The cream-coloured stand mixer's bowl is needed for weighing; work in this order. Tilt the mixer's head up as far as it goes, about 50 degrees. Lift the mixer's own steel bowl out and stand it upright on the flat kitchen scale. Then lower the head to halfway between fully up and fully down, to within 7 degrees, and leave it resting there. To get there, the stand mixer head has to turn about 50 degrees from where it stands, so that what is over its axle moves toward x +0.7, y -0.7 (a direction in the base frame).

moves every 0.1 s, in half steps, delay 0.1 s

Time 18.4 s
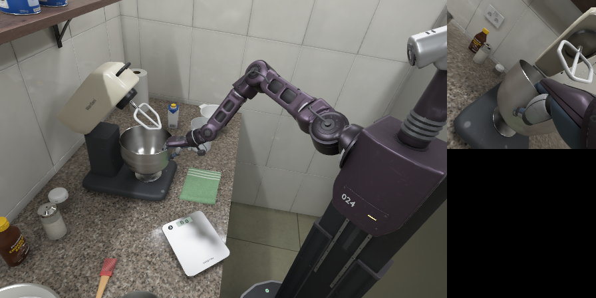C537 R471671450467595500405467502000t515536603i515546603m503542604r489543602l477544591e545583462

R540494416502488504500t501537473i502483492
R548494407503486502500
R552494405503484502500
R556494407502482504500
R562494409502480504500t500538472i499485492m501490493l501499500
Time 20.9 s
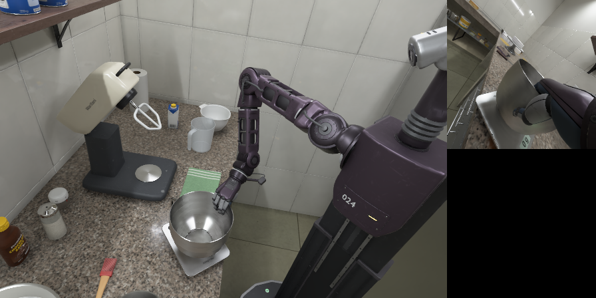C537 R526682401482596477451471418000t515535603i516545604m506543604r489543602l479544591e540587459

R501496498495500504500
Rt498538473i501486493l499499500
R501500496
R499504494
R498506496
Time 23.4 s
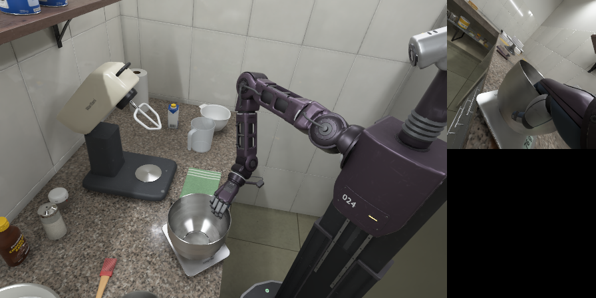C537 R525685400482595476451470419010t514528604i516553605m504550604r489551602l476549591e539590458

R501496498t500489501i502516500m499512501r500512500l500511501
R501486498i502516499r500510500
R502468497i501514499m500509500r500509500l500510500
R502444497i500502500l501505499
R501424498i499492501
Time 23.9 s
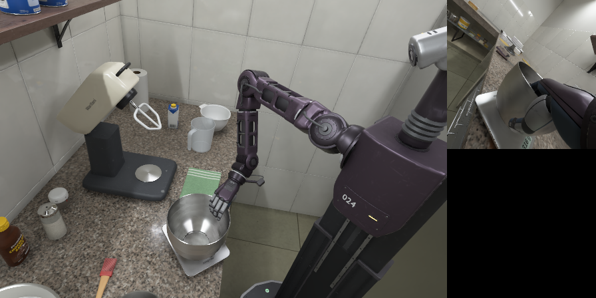C537 R526682400482595476451470419038t513517605i519572605m503563606r489562602l476562592e540588458

R499412502499502502500i499490501
R492406511498506503500i499493500
R479402527495514507500
R468402539494520508500e575416509
R461404546493524510500e577424502
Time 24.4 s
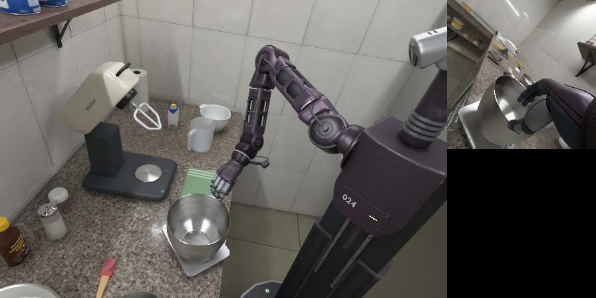C537 R523660404478594476447467421036t513515605i518564605m503563605r489564602l477565591e553568463

R457408551494526513500
R452412551492526514500
R447416551491528516500
R442418552491530516500
R439420552491530516500
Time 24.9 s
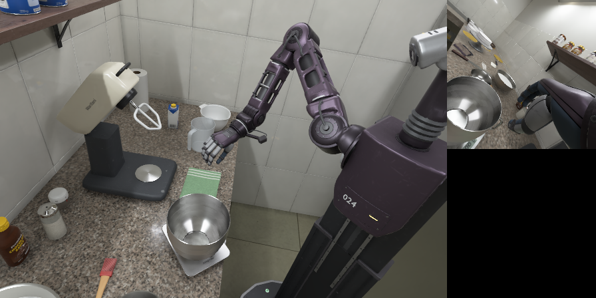C537 R512637417463590476436457437035t513515605i518563605m503563605r489564602l477565591e570551461

R434424552493530517500
R428426550492530519500
R425430547492530519500
R421434547492530519500
R417440545492530519500
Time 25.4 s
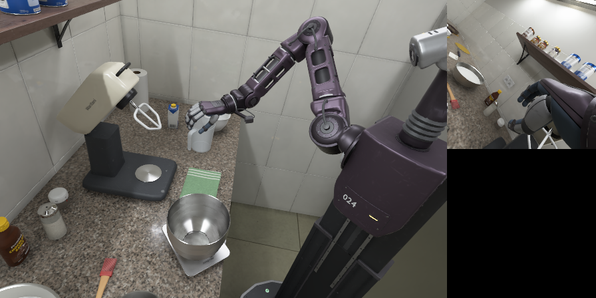C537 R494617431445581482429443459035t513515605i518563605m503563605r489564602l477565591e577546460

R413444544492530519500
R411446543492530519500
R410446542493530520500
R408446540493530520500
R410444542493528517500
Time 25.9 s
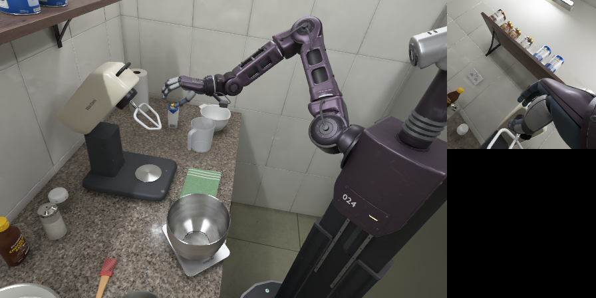C537 R472602443429570493432429481035t513515605i518563605m503563605r489564602l477565591e570547459

R414442542491526516500
R421438542492526514500
R431438542494524513500
R446446535495520511500
R464462523497514508500
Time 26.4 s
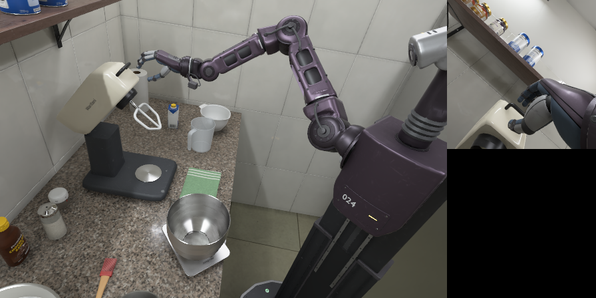C537 R450586455421561505439420502035t513515605i518563605m503563605r489564602l477565591e558547455

R481478513499508504500
R493490503
hold
hold
hold
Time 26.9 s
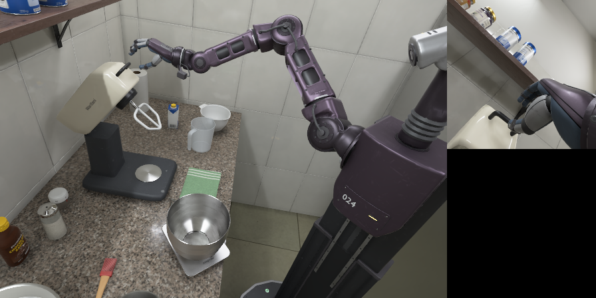C537 R445581459419558509443418507035t513515605i518563605m503563605r489564602l477565591e555547453

hold
hold
R502500497
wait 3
R497502498
R493506500
R484514501500498500500
R474520502
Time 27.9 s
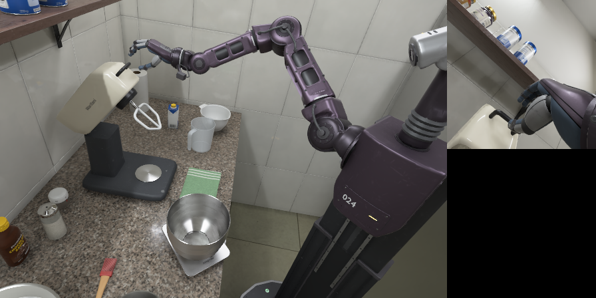C537 R444582459419558509443418507035t513515605i518563605m503563605r489564602l477565591e554548453

R466526503500498500500
R462530502500498500500t500506500i500495500m500495500r500494500l500494500
R464528499
R470522498t500506500i500495500m500495500r500494500
R480514498t500506500i500495500m500495500r500494500l500495500
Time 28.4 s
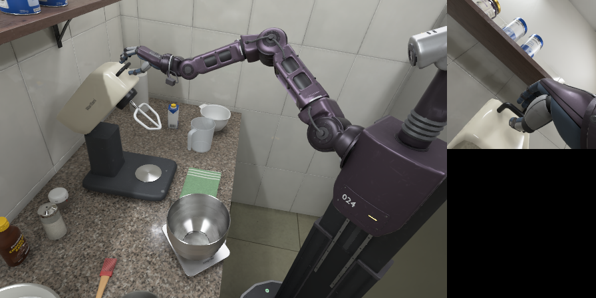C537 R435589461419558507442418506027t513520605i517559605m503559605r489559602l477560592e547557455

R488508499t500505500i500495500m500495500r500494500l500495500
Rt500505500i500495500m500495500r500494500
Rt500506500i500495500m500495500r500494500l500496500
Rt499506500i500495500m500495500r500494500l500496500
Rt499506500i500495500m500494500r500494500l500496500
